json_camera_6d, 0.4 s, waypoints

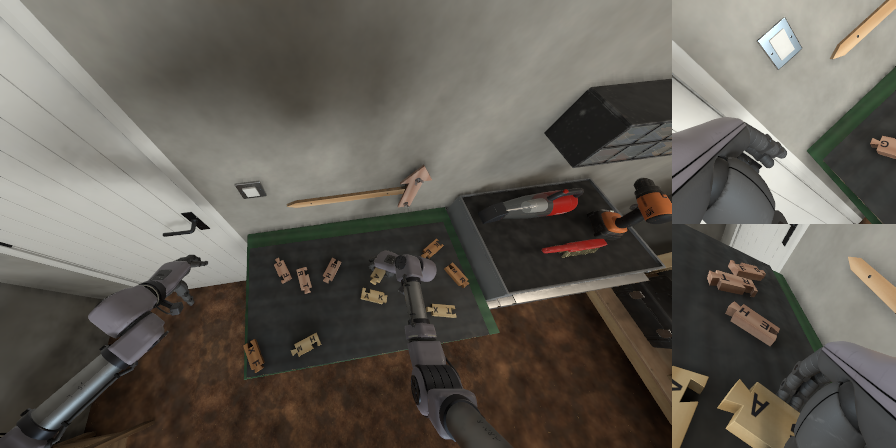R 179 191 915, 0 45 89, -83 -50 25, 40, tips 15 19 124, 23 74 125, 5 74 125, -12 42 56, -28 40 51. L -422 174 677, 0 45 89, 0 89 -45, 96, tips 15 12 123, 26 -105 124, 5 -106 125, -16 -106 122, -40 -102 103. Base. Head 0 63. Camera 1846, 0 -45 -89
{"right": {"position": [0.179, 0.191, 0.915], "rotation": [-0.558, 0.743, -0.370, -0.830, -0.496, 0.254], "gripper": 0.040, "thumb": [0.015, 0.019, 0.124], "index": [0.023, 0.074, 0.125], "middle": [0.005, 0.074, 0.125], "ring": [-0.012, 0.042, 0.056], "little": [-0.028, 0.040, 0.051]}, "left": {"position": [-0.422, 0.174, 0.677], "rotation": [1.000, -0.001, 0.001, 0.001, 0.891, -0.454], "gripper": 0.096, "thumb": [0.015, 0.012, 0.123], "index": [0.026, -0.105, 0.124], "middle": [0.005, -0.106, 0.125], "ring": [-0.016, -0.106, 0.122], "little": [-0.040, -0.102, 0.103]}, "base": [0.000, 0.000, 0.000], "head": [-0.001, 1.099]}

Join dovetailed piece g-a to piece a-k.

{"right": {"position": [0.145, 0.218, 0.921], "rotation": [-0.263, 0.861, -0.436, -0.965, -0.234, 0.119], "gripper": 0.025, "thumb": [0.016, 0.030, 0.122], "index": [0.023, 0.068, 0.124], "middle": [0.005, 0.068, 0.123], "ring": [-0.011, 0.041, 0.057], "little": [-0.027, 0.040, 0.051]}, "left": {"position": [-0.422, 0.174, 0.677], "rotation": [1.000, -0.001, 0.000, 0.001, 0.891, -0.454], "gripper": 0.096, "thumb": [0.015, 0.012, 0.123], "index": [0.026, -0.105, 0.124], "middle": [0.005, -0.106, 0.125], "ring": [-0.016, -0.106, 0.122], "little": [-0.040, -0.102, 0.103]}, "base": [0.000, 0.000, 0.000], "head": [0.000, 1.099]}
